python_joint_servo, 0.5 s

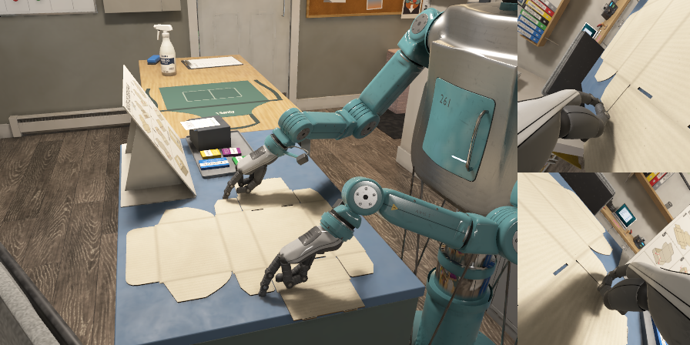R joints 32 17 -30 91 1 -71 30, 573 -193 852, 10 -10 -99, 100 -2 10, 0, tips 33 78 94, 25 111 121, 5 40 64. L joints 30 13 -26 91 -4 -72 23, 575 200 853, 10 17 -98, -100 2 -10, 0, tips 33 -78 94, 27 -111 121, 5 -41 64. Torso joints 341. Base. Camera 808 802 1430, -23 -86 -45, -97 26 0
right.servo_j([0.551, 0.292, -0.525, 1.592, 0.018, -1.241, 0.529])
right.gripper.move(0.000)
right.move_thumb(0.033, 0.078, 0.094)
right.move_index(0.025, 0.111, 0.121)
right.move_middle(0.005, 0.040, 0.064)
left.servo_j([0.525, 0.224, -0.448, 1.582, -0.065, -1.253, 0.399])
left.gripper.move(0.000)
left.move_thumb(0.033, -0.078, 0.094)
left.move_index(0.027, -0.111, 0.121)
left.move_middle(0.005, -0.041, 0.064)
torso.move(0.341)
base.move(0.000, 0.000, 0.000)

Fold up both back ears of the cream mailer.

right.servo_j([0.484, 0.362, -0.380, 1.568, 0.412, -1.026, 0.492])
right.move_thumb(0.032, 0.078, 0.095)
right.move_index(0.031, 0.108, 0.122)
right.move_middle(0.005, 0.040, 0.063)
left.servo_j([0.531, 0.223, -0.450, 1.570, -0.053, -1.255, 0.390])
left.move_index(0.032, -0.108, 0.122)
left.move_middle(0.005, -0.041, 0.063)
